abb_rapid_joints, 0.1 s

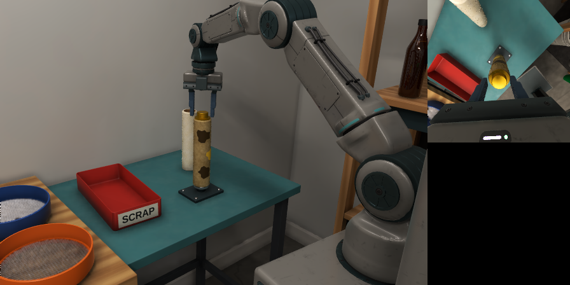R joints -4 44 -8 62 7 74 35, 700 2 274, 0 1 -100, -63 -78 -1, 50. Torso joints 512. Camera -271 608 603, 78 -52 -35, -55 -84 3
MoveAbsJ [-4.2,44.4,-8.3,61.8,6.5,73.9,35.3], vmax, fine, tool0;
g_MoveTo 50.3;
Set_torso [511.7];

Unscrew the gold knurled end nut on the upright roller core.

g_MoveTo 10.3;
